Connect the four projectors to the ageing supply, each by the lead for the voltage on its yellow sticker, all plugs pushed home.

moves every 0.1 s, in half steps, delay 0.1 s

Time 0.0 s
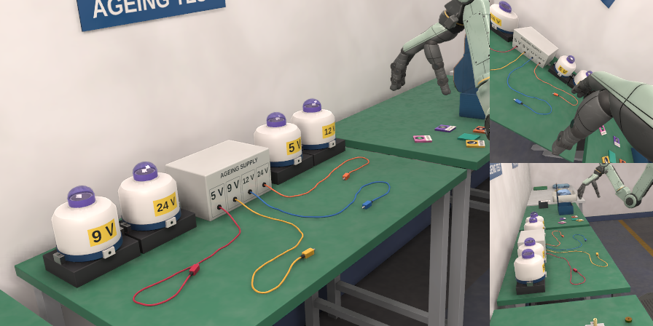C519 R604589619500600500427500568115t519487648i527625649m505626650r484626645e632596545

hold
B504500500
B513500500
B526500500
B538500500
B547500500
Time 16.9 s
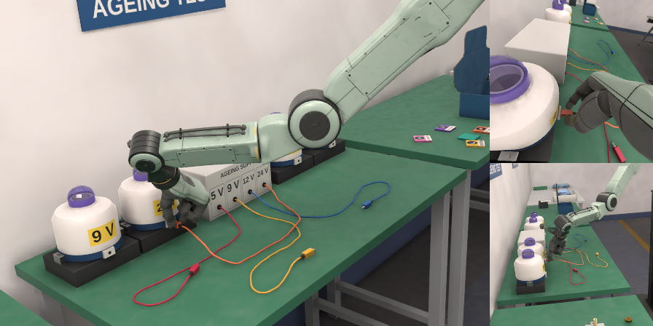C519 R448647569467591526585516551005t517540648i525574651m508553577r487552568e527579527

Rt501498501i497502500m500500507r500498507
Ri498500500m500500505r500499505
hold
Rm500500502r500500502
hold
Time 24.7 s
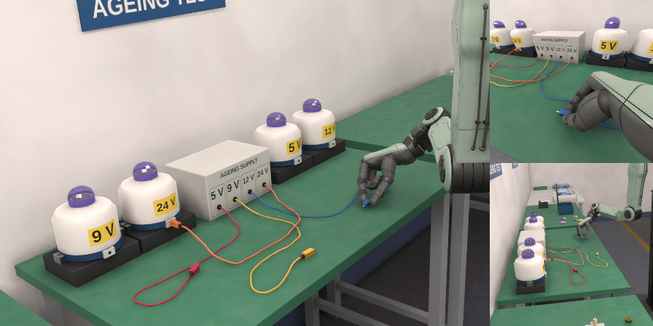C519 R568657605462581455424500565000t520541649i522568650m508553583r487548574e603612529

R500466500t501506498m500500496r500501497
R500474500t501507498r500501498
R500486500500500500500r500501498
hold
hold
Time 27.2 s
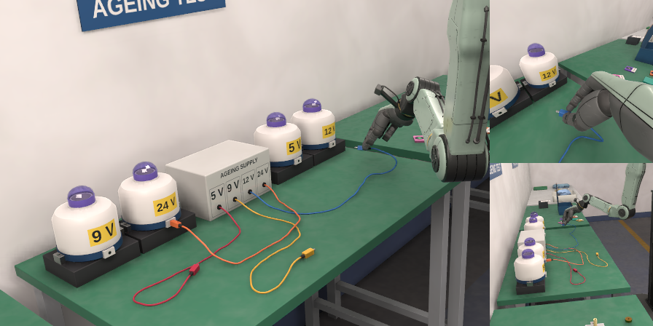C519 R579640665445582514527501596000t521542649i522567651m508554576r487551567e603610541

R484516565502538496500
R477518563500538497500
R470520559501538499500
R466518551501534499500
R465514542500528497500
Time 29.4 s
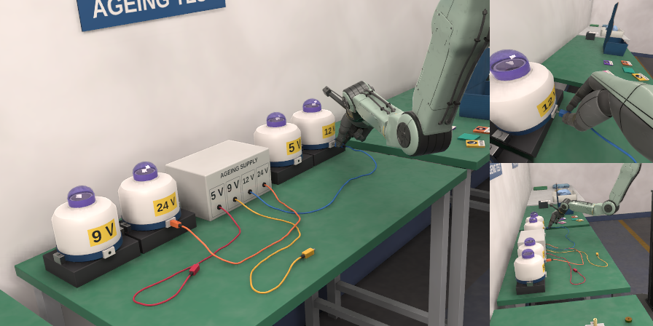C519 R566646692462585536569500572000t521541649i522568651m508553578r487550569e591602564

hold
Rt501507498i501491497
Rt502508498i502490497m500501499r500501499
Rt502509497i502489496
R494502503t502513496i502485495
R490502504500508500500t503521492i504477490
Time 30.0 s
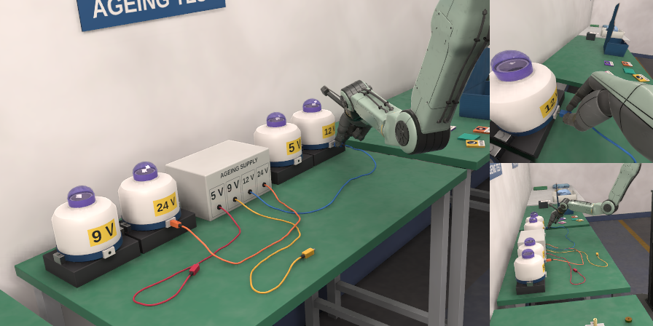C519 R565646693463586536569500573000t520541649i522568651m508554577r487551569e590601565

R483504505499516499500t504526490i505472487
R477506508497520497500t503525490m500500499r500500499
R474504508497522497500
R471500511497522497500t504520492i504475488
R470502512497518497500t505519492i504475488
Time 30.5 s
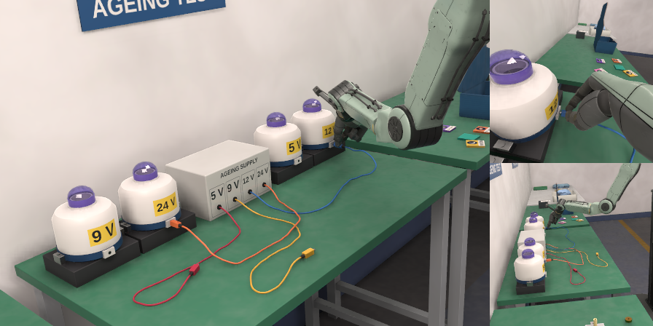C519 R563646694470587539579500561000t518550646i523564650m508554576r487551568e586599568

R471506511499514499500
R476506506500508500500
R479508507500502500500
hold
hold
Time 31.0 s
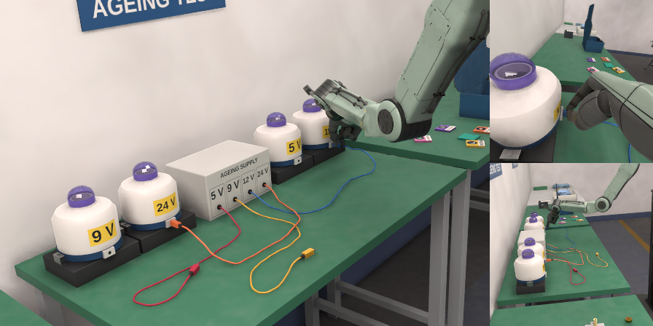C519 R561646694477588541586498551000t516552645i522566650m508554576r487551568e581595572

R490506504t506514495i505476490
R499504501t506512496i504478491
R504502499t506511497i504480492
R504502499t504508497i503486494
Rt500504499i500496499
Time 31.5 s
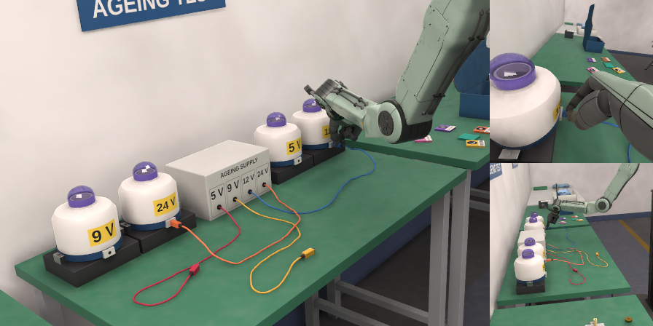C519 R562646694477588541586499552000t517550646i523565650m508554576r487551568e582596571

R499500501t498501499i499501500
R501500501500502500500t499501499i499502500
R503502500t499500499i499501500
Ri499502500
Rt500498499i499504500
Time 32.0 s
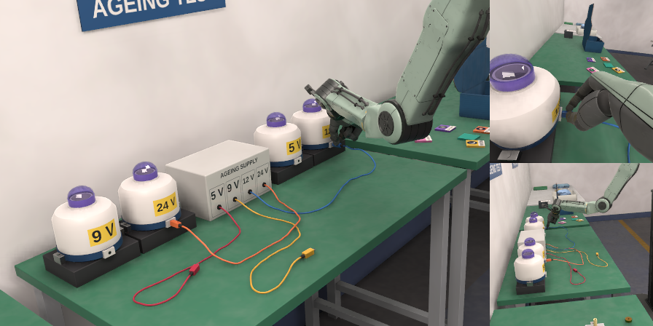C519 R562646694477588541586499551000t516548646i523566650m508554576r487551568e582596571

Rt501492501i498511500m500499503r500499503
R500502500t502485502i498513500m500498505r500498507
Rt503485503i499508500m500499509r500497508
Rt502492502m499501506r500499507
Rt501499501m500500503r500499505
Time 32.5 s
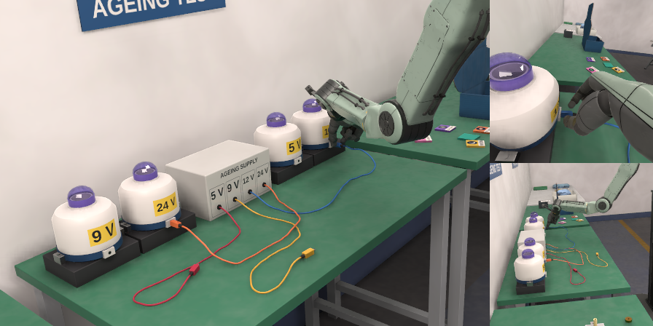C519 R562646694477588541586499551011t518535648i521578650m509552582r487549574e582596571

Rm500500503r500500503
Rm500500503r500500502
hold
Rm500500503
hold
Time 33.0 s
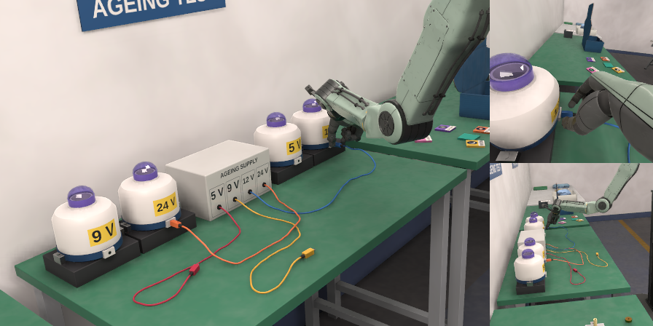C519 R562646694477588541586499551013t519534649i521579650m508553588r487549580e582596571

R500496497500498500500
R503480489497496500500
R508464476496492498500
R504458458493482496500
R493462438490476493500
R478470424489472491500
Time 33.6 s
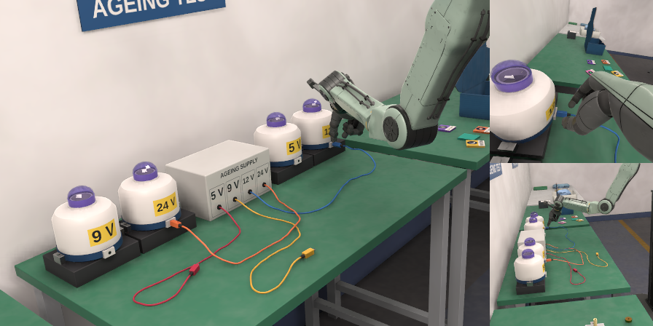C519 R563639688475590536582499558013t519534649i521579650m508552590r487549580e584599566

R468480417488468490500
R460488414488466487500
R455492415488466487500
R451494417489466488500
R448496417490468487500
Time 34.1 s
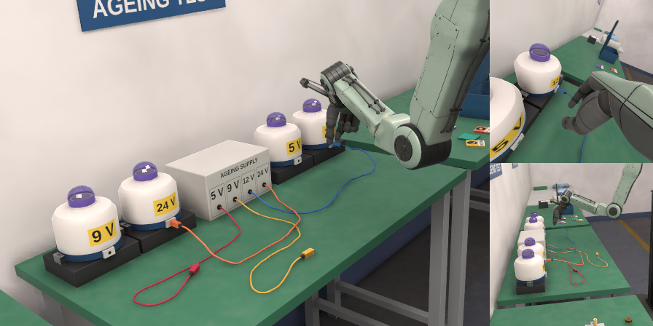C519 R554634665477595520561498579013t519534649i521579650m508552590r487549580e587606553

R448498417489468486500
R447500418489466486500
R445500419492466486500
R444502418493466484500
R444502418493468484500
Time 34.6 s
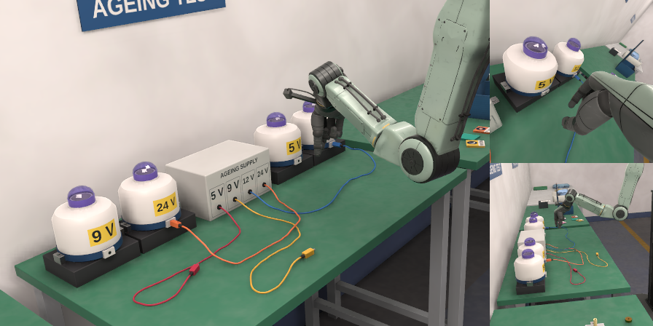C519 R541633642487599506534498594013t519534649i521579650m508552590r487549580e587609542

R443502417495468486500
R441504418496466484500
R441504418498466483500
R441504418498468483500
R441506418499468484500
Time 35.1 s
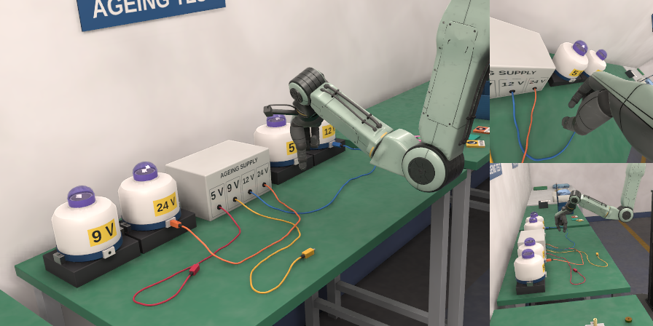C519 R526634619502600502503498600013t519534649i521579650m508552590r487549580e587610534

R441506418499468484500
R441506418502468484500
R441506418502468484500
R441506418502466484500
R441506418503466486500
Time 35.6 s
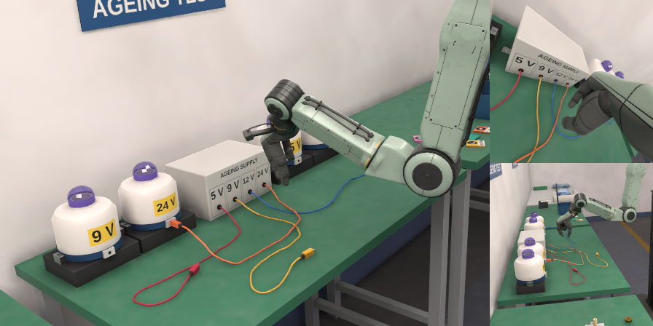C519 R510635596517598506473499596013t519534649i521579650m508552590r487549580e585610529

R441508418506468486500
R441508418506468486500
R441508418506468486500
R443510417507468487500
R443510417509468489500
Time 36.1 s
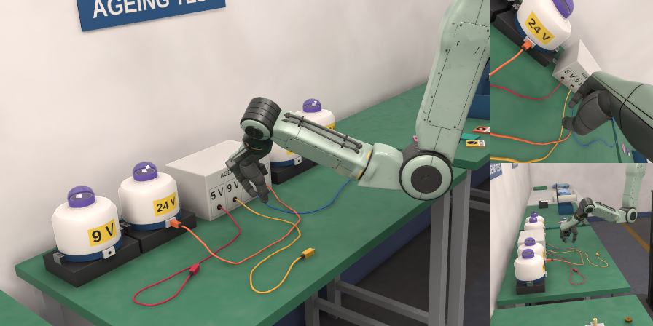C519 R494637574527594520444499583013t519534649i521579650m508552590r487549580e579609525

R443510417509468489500
R444510418509468489500
R444512418510468490500
R444512418512468492500
R446514417512468492500
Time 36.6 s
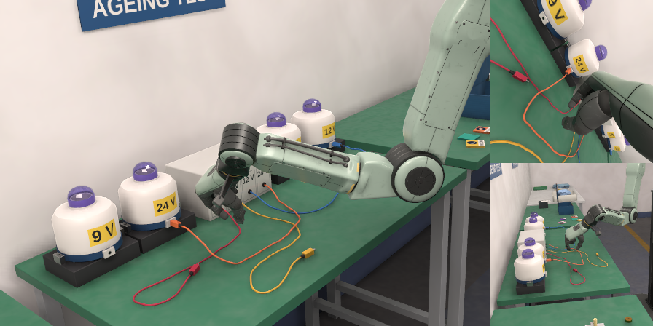C519 R479639551529588538421499562013t519534649i521579650m508552590r487549580e572607519

R447516421512468492500
R454516428511472495500
R463516441510476496500
R473512457506482497500
R481510471504488499500
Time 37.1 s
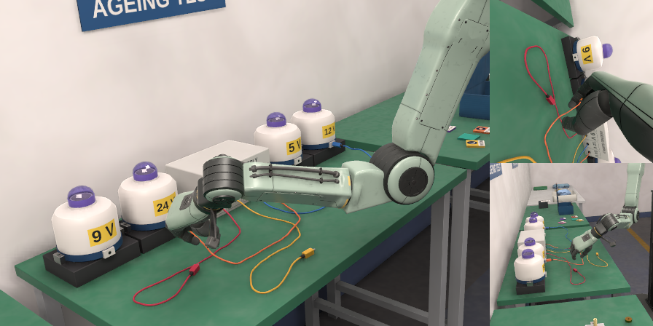C519 R465643531522580556407500538013t519534649i521579650m508552590r487549580e564604512

R489506483
R495504491
R496502496
hold
hold
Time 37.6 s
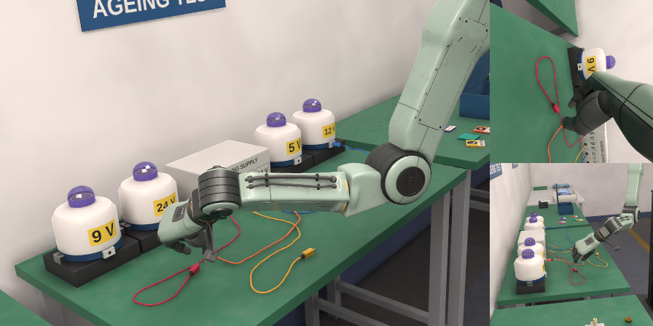C519 R462645527520579559405500533013t519534649i521579650m508552590r487549580e562603510

R501500499
hold
R500500500
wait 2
R494514508
R488528517
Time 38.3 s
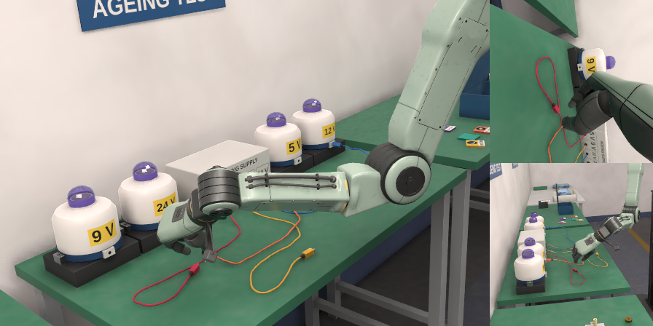C519 R462645526520579558405500533013t519534649i521579650m508552590r487549580e562603510

R484538521
R484540521
R488538514
R494530508
R498520504
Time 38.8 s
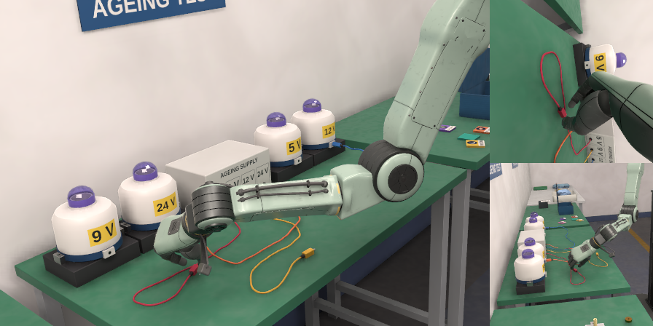C519 R458655531520579558406500533013t519534649i521579650m508552590r487549580e560602511

R500514500
hold
R500502500
hold
Rt500504500i500497500
Rt500505500i500496500
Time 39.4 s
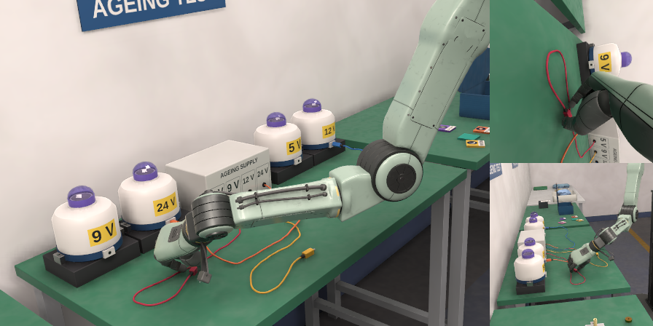C519 R457658532520579558405500533013t519534649i521579650m508552590r487549580e559602511

Rt500505500i500496500
Rt500505500i500495500
Rt500504500i501495500
Rt500505500i501495500
Rt500505500i501494500
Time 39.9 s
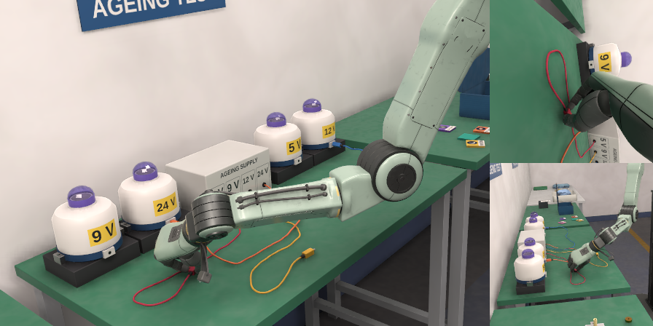C519 R457658532520579558405500533003t519541649i521573650m508552590r487549580e559602511

Rt500501500i500498500
Rt501504498i501494498m500500499r500500499
Rt501509496i502490496m500500496r500500496
Rt501509497
Rt501507498i501493498m500500496r500500496
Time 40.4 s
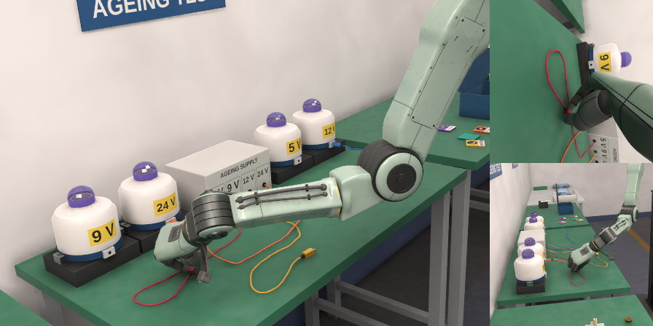C519 R457658532520579558405500533000t520543648i521571650m508553588r487549578e559602511

R501496499t501508498i501492497m500500496r500500497
R501488499t501509497i501490497m500500496r500500497
R500478500t501505499i501494499m500500496r500501497
R499468501i501495499m500500496r500501497
R499466501r500501497
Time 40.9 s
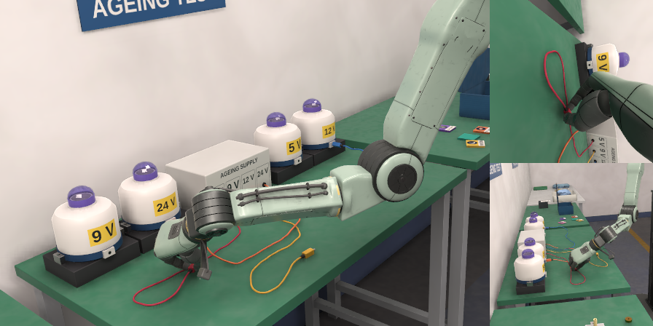C519 R458656531520579558405500533000t520543648i521570650m508553582r487549572e560602511

R500470500r500501498
R500478500
hold
hold
hold
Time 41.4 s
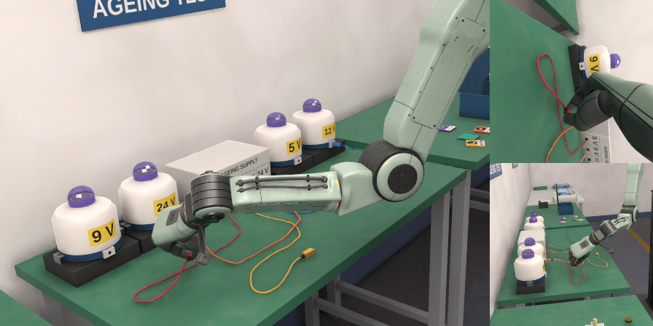C519 R457649532520579558405500533000t520542649i522570650m508553579r487550570e560602511

R514490514500496500500
R530478532500490500500
R547474546499484499500t501506498
R557476557499482499500t501508498i501493498m500501499
R565478565500478500500t501509497i501492497m500501498r500501499
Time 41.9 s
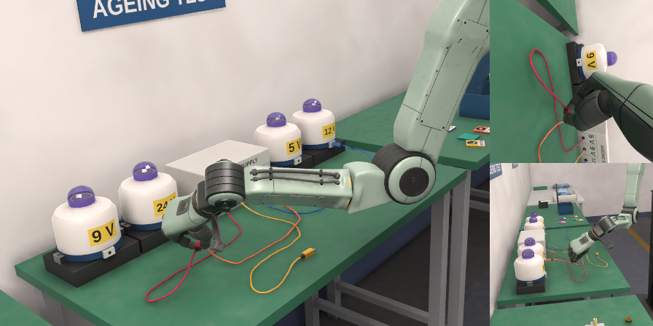C519 R463645538516579559403500526000t520542649i522570650m508553579r487550570e568606515

R569480572500478500500t501510497i501490496m500501498r500501498
R572482575500478500500t501511497i501489496m500500498
R573486574500476500500t501512496i502488496
R573488574500476500500
R572490575500478500500
